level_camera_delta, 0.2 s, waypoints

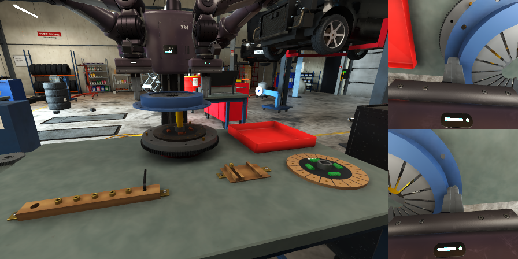R -194 77 643, -1 100 1, -98 0 -22, 0. L 38 79 697, -1 100 0, -97 -1 -24, 0. Base. Camera 1135, 0 29 96, 100 1 0

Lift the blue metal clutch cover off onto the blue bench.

R509492502500499494500 L483491496498501505500 B500463499
